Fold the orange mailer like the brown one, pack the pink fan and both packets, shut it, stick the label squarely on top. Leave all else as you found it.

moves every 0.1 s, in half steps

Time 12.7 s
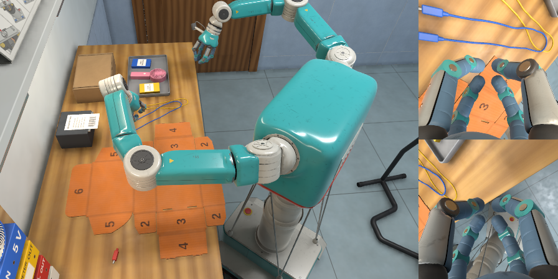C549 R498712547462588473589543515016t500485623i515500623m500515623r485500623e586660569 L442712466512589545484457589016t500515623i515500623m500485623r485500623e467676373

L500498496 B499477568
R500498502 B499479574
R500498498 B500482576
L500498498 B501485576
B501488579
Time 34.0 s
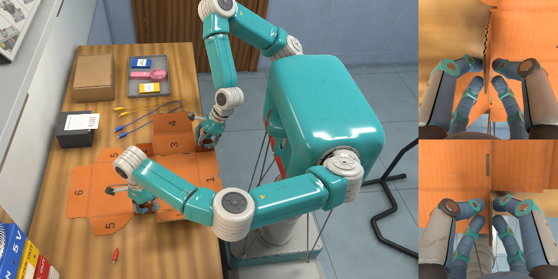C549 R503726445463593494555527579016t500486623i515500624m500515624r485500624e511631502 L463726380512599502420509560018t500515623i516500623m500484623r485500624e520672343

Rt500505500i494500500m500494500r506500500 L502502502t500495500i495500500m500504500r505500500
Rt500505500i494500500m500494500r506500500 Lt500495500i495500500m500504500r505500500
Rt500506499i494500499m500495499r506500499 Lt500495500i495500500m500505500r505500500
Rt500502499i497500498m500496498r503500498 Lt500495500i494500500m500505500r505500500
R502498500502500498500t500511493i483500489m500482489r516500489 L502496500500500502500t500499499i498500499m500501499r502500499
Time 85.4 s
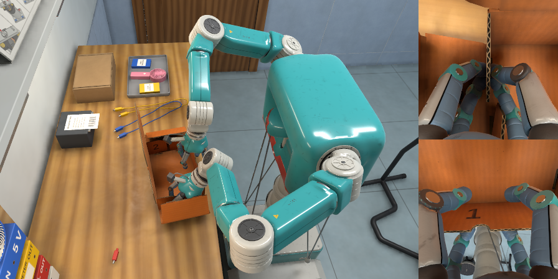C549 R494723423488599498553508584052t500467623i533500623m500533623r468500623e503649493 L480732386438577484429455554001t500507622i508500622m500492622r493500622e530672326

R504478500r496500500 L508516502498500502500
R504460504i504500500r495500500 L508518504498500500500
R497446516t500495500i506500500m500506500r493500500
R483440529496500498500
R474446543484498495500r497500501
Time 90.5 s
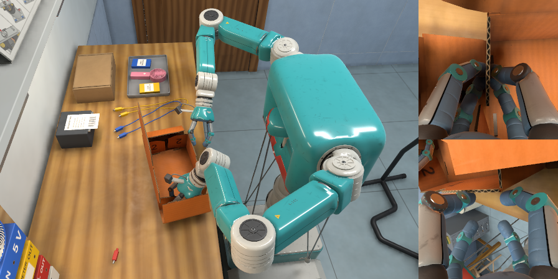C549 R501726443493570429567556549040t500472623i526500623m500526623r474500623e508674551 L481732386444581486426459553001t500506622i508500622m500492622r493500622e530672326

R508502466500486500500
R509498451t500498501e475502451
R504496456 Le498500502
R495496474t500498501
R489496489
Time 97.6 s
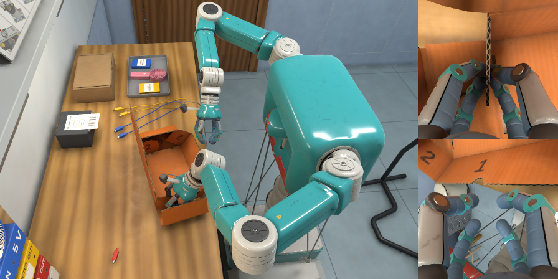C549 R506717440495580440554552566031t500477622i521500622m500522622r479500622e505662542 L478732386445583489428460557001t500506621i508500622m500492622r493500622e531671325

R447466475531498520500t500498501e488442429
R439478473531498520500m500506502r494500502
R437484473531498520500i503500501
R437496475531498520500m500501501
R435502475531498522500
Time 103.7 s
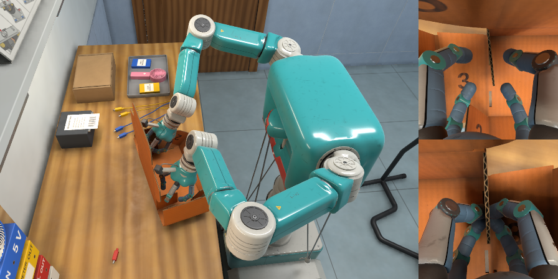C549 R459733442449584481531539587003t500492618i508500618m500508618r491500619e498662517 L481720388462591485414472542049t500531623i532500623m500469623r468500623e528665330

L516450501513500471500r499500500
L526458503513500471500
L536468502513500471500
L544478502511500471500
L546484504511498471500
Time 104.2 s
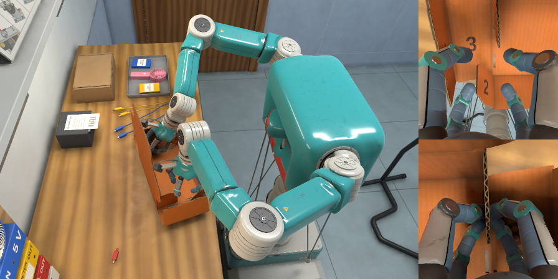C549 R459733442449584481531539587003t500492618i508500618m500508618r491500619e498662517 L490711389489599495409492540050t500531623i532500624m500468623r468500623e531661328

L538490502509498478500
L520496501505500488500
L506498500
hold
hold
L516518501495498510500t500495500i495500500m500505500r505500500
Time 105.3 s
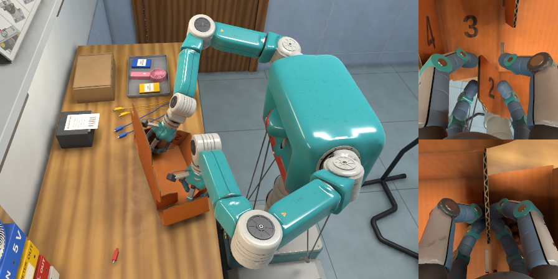C549 R459733442448584481531539587003t500492618i508500618m500508618r491500619e498662517 L497724391487599495409490539034t500524622i523500622m500477622r476500622e530666327

L464486548
L475492549
L487500551
L497506552
L506512548
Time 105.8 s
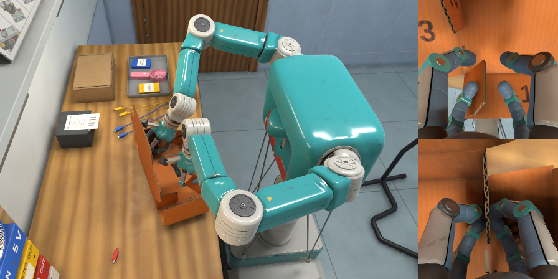C549 R459733442449584481531539587003t500492618i508500618m500508618r491500619e498662517 L491723404487599495409490539041t500527623i527500623m500473623r474500623e522667340

L512516541
L518520535
L522520529m500501500
L517514517
hold
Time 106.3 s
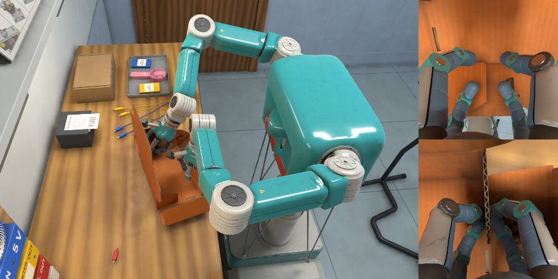C549 R459733442449584481531539587003t500492618i508500618m500508618r491500619e498662517 L495728414487599495409490539040t500527623i527500623m500474623r473500623e519669346

L491486484
L480470463
L481466439
L488474427t500498500i498500500m500501500r502500500
L508490431502500496500t500495498i491500497m500509497r508500497
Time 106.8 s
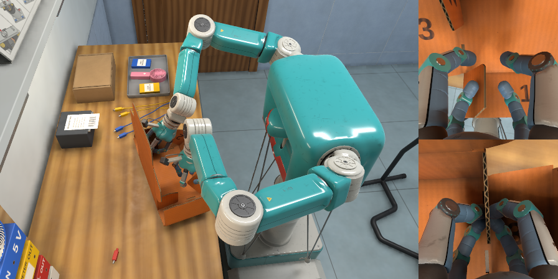C549 R459733442449584481531539587003t500492618i508500618m500508618r491500619e498662517 L491723402487599495409490539039t500526623i527500623m500474623r474500623e524667337

L527506445504500492500t500487495i481500492m500519492r519500492
L535516474505500484500t500498500i499500500m500501500r501500500
L530520498507500480500t500494498i492500497m500508497r508500497
L516512507505500486500t500504503i507500504m500493504r493500504
L506502504t500497499i494500498m500506498r506500498
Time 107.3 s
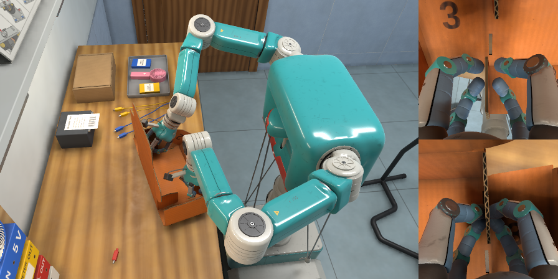C549 R458733442449584481531539587003t500492618i508500618m500508618r491500619e498662517 L498726396499600499408499539020t500518620i516500620m500485620r484500620e528670329

Lt500504502i506500503m500494503r494500503
hold
L502498500500500498500t500500502i501500503m500498503r498500503
L506498502504498492500m500502501
L510496505505498488500t500496501i496500501r503500501
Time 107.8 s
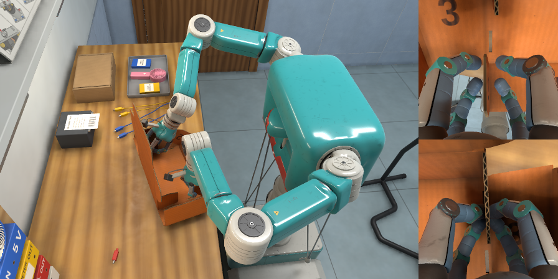C549 R459733442449584481531539587003t500492618i508500618m500508618r491500619e498662517 L499726396503600501408502539025t500520623i519500623m500481623r481500623e528670329

L508496506504498492500t500495500i494500500m500505500r505500500
Lt500495500i494500500m500505500r505500500
L500498500t500495500i494500499m500505500r506500500
Lt500495500i493500499m500505500r505500500
Lt500495500i494500500m500505500r506500500
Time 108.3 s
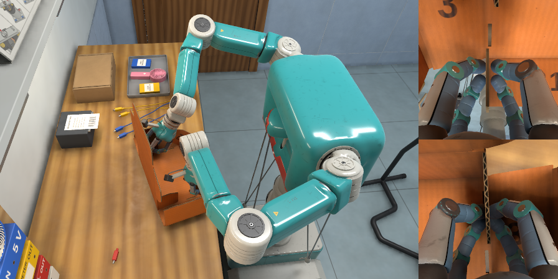C549 R459733442449584481531539587003t500492618i508500618m500508618r491500619e498662517 L500726397506600502408505538012t500513623i511500623m500488623r487500624e528671330

Lt500495500i494500500m500505500r506500500
R498500500505500488500 Lt500498500i499500500m500506500r506500500
R494492498509500478500 Lt500495497i491500495m500507496r508500496
R492486496509498478500 Lt500485490i478500484m500521485r521500485
R492486496509498480500 L500500500t500477483i467500472m500531473r531500472
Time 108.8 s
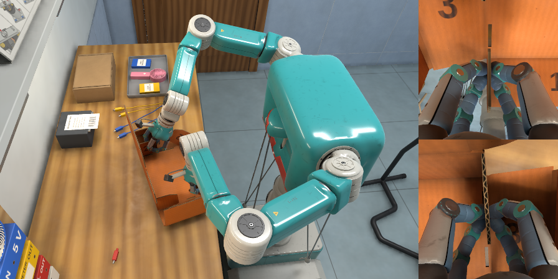C549 R458732441459590485535530589003t500492618i507500618m500508618r491500619e498661515 L500726397506600502408505538004t500509623i508500623m500492623r492500623e528670330

R496490498505500488500 L496504498502500498500t500476482i466500469m500533470r533500469
R500496498502500496500 L490508495m500532471r532500471
L486512493498500504500t500478483
L484516493495500512500i467500470
L484520493493500518500i467500471e500494500
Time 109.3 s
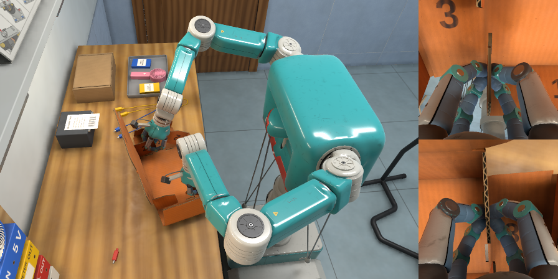C549 R457731441464593488537526589003t500492618i507500618m500508618r491500619e498661513 L497728396504600502407503538002t500508622i507500622m500493622r493500622e528671330

R502500500e500496498 L484522493493500518500e498498498
R504504502498500504500 L486524493495500514500
R506508500497500510500 L490526495496500508500
R508512502495498514500 L492524494498500502500
R508514502493498516500 L494522494500500498500
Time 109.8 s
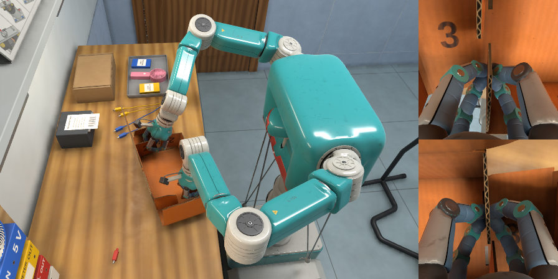C549 R458732442458590485535531589003t500492618i508500618m500508618r491500619e498660514 L494731394495600498408496538002t500508622i507500623m500492622r493500622e527671330

R508514502493500516500 L496518496504500492500
R510512501493500514500 L498514496505500488500
R514508501496504508500 L498512492504506494500
R524506503498510502500 L499508488500512500500
R534506504500518498500 L497508480498518502500
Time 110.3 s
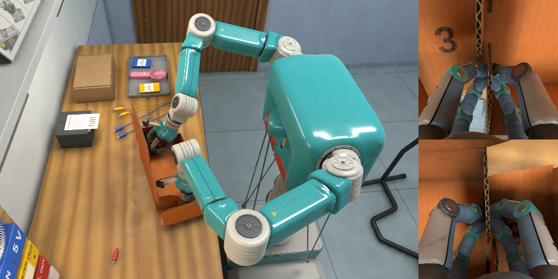C549 R460733442447583483535539585003t500492618i508500618m500508618r491500619e498660516 L493732393502600501409502542002t500508622i507500623m500493622r493500622e528673330

R540506502500522498500e501492480 L495508476498522502500
R538506502500520498500e501492480 L493508478500522502500
R532506500502516498500e499500484 L495508484500518502500
R520506501502510498500 L495506490498510502500
R510506499
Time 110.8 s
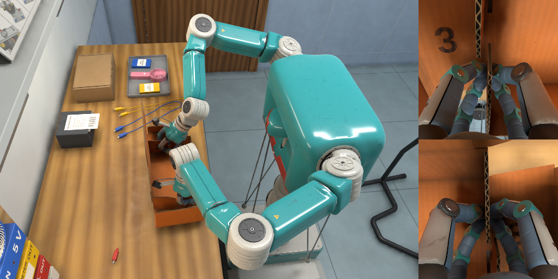C549 R468733443446584493549539578003t500492618i508500618m500508618r491500619e498659513 L492732389503600500418502557002t500508622i507500623m500493622r492500622e529673328

hold
hold
R504506500498498508500
R504508502497498518500
R504508502497500520500
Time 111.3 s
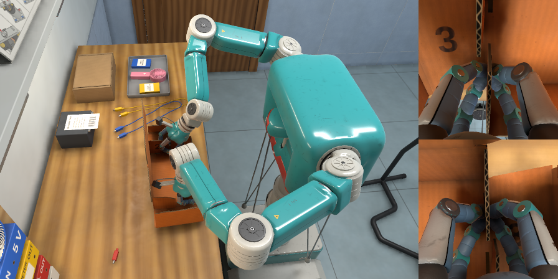C549 R468733444438578491545544578003t500491618i508500618m500508618r491500619e498659512 L492732389503600500418502557002t500508622i507500623m500493622r492500622e529673328

R504508502497500516500
R504508502499500510500
R502506502
hold
hold
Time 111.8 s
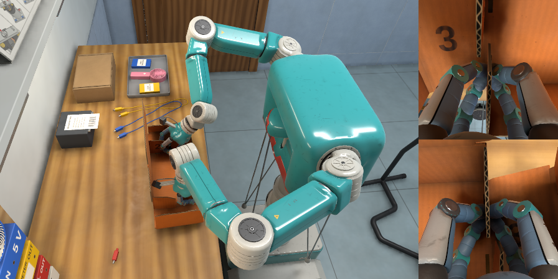C549 R468733444434574491542548577003t500491618i507500618m500508618r491500619e498660512 L492732389503600500418502557002t500508622i507500623m500493622r492500622e529673328

R504508500498500508500
R504508500497500516500
R504508500497500512500
hold
hold
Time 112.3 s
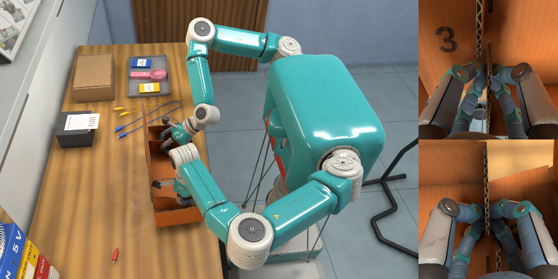C549 R468733444429570490540551576003t500491618i507500619m500508618r491500619e498661511 L492732389503600500418502557002t500508622i507500623m500493622r492500622e529673328

hold
R504510500
R504512500500498506500
Lt500483488i473500479m501526481r526500481
L498504496t500494497i490500495m500510495r510500495
L498502496t500501500i501500500m500499500r499500500
Lt500502500i502500500m500498500r498500500
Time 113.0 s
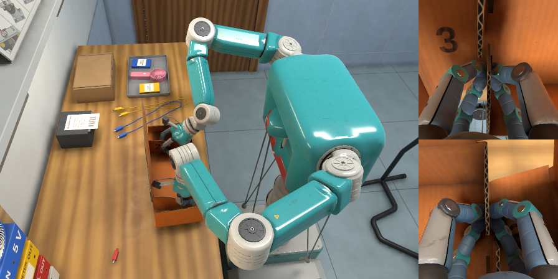C549 R468733444429570490540551576003t500491618i508500619m500508618r491500619e498661511 L492732389502600500418502557003t500509623i508500623m500492622r492500622e529673328

L500502498t500503500i503500500m500497500r497500500
Lt500503500i503500500m500497500r497500500
Lm500497500
Li502500500r498500500
hold
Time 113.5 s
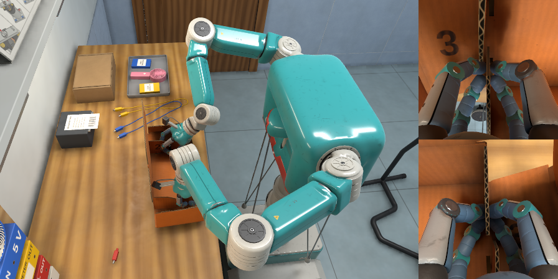C549 R468733443429570490539551576003t500491618i507500619m500508618r491500619e498661511 L492733389502600500418501557011t500512622i511500623m500488622r488500623e529673327

Li502500500r499500500
Lt500501500i502500499m500499500r498500500
L500494500500500502500t500503501i503500500m500497501r497500501
L504474502499500512500i503500500
L508452502497500520500
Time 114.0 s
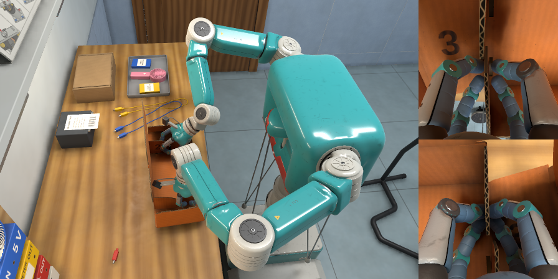C549 R468733443429570490539551576003t500491618i507500619m500508618r491500619e498661511 L491732389500600500418500557015t500514623i514500623m500486623r486500623e530671327

L506440500495500522500t500501500r499500500
L500432498497500518500t500504500i504500500m500496500r496500500
L497426488505500514500t500512500i512500500m500488500r488500500
L498424470515502509500t500517500i517500500m500483500r483500500
L503432440524504507500
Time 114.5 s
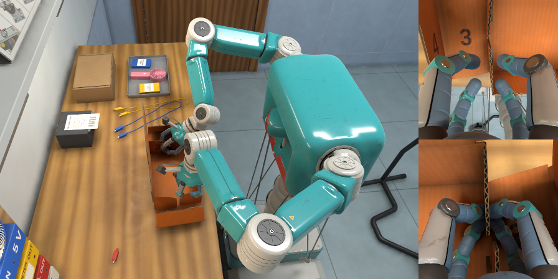C549 R468733443429570489539551576003t500491618i507500619m500508618r491500619e498661511 L492712386482598503419484557036t500525623i524500623m500476623r476500623e536662321

L506448416532506506500
L507476402534506508500e612504420
L505504398534506508500
L501536412534506506500
L496560430534506506500
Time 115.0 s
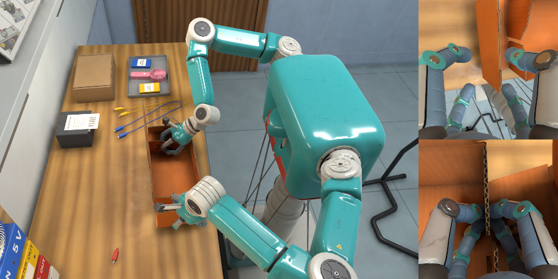C549 R468733443429570489539551576003t500491618i507500619m500508618r491500619e498661511 L492707364477592532424463553052t500533623i533500623m500467623r467500623e564665302

L488578457528506505500
L479584479522504501500
L480572509512502497500
L486548531502500496500
L490518537504502498500
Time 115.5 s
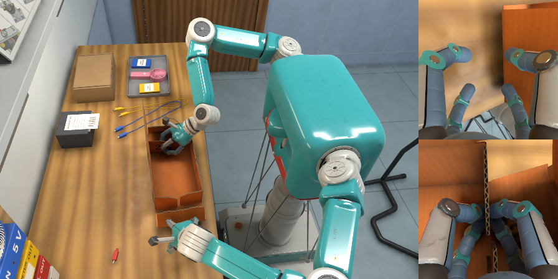C549 R468733443429570489539551576003t500491618i507500619m500508618r491500619e498661511 L488728359478584551425453547052t500533623i533500623m500467623r467500623e564675300

R502512504 L494494530510502501500
L495482526514502503500
L495476528516502505500
L494474530514502507500
L494476530511502509500
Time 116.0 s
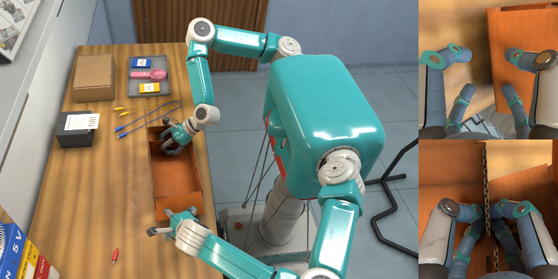C549 R468733443429570489539551577003t500491618i507500618m500508618r491500619e498661511 L486724367477576561428444542052t500533623i533500623m500467623r468500623e562678301

L495484520506502506500
L498492508
hold
hold
L505492518508500504500t500504500i504500500m500496500r494500500
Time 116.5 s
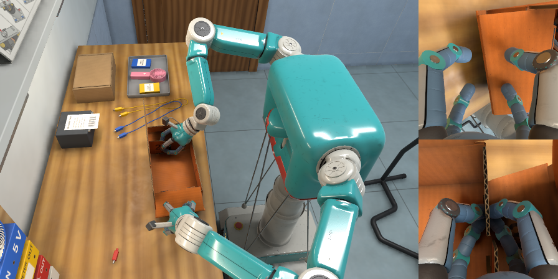C549 R468733443430570490539551577003t500492618i507500618m500508618r491500619e498661511 L485722370476573563430441541052t500533623i533500623m500467623r468500623e562678301

L506484538512500507500t500505500i505500500m500495500r492500500
L507482552505498512500r492500500
L507482560493498516500r494500500e482478509
L503486556481496517500r498500501e473468513
L495490548473494517500t500498500i496500501r504500500e465472518
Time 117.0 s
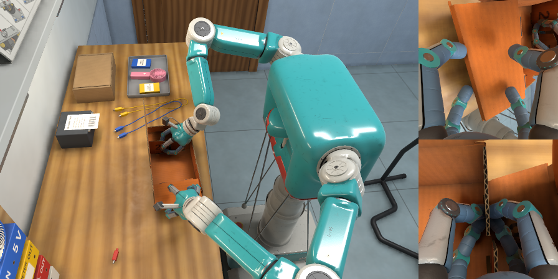C549 R468733443429570490539551576003t500492618i507500618m500508618r491500619e498661511 L486718383465571561437434541062t500538623i539500623m500463623r460500623e559675302

L488490535471492518500t500494499i491500499m500509498r509500499
L485494527469490518500t500486496i481500495m500520494r520500495
L483498521469488516500t500480493i472500490m500529489r527500490
L481500515469486514500t500489497i485500495m500519494r516500495
L480506509468484510500t500508503i510500504m500492503r489500504
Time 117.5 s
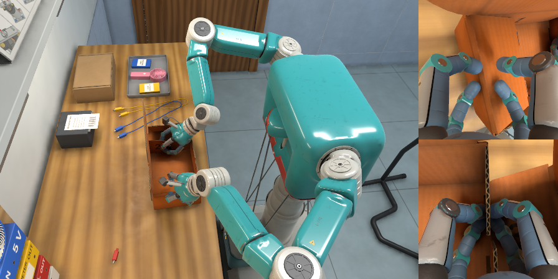C549 R468733444429570490540551576003t500492618i508500619m500508618r491500619e498661512 L482718388449579534442439554029t500519618i516500616m500478619r483500617e548671309

L478514507470482510500m500487505r480500508
L482522507470482510500m500486504
L490530505468480510500m500490503r488500503
L496526504468480510500m500498501r493500501
L498524504472480509500m500503499r496500500
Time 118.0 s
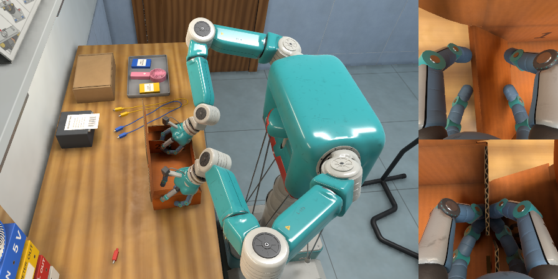C549 R468733444429570490540551576003t500492618i508500619m500508618r491500619e498661511 L478723389439579504438449559056t500532623i533500623m500463624r463500624e534673321

L500514502484488505500r499500499
L500504500494496502500r501500499
Lr503500499
Lm500501500r504500499
Lt500497500i499500500m500504500r504500499
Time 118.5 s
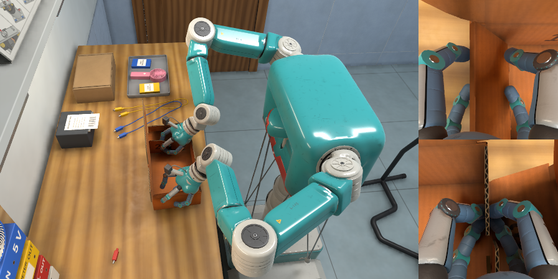C549 R468733444429570490540551576003t500492618i508500619m500508618r491500619e498661511 L478725389436576491435452559053t500532623i534500623m500466623r462500624e531674325

L496506498498500498500t500496500i499500500m500505500r505500499
L492514498494500498500t500496500i499500500m500505500r505500500
L494518496t500496500i501500500m500499500r505500500
L498516494t500496500i501500500r505500500
L502512494t500496500r505500500
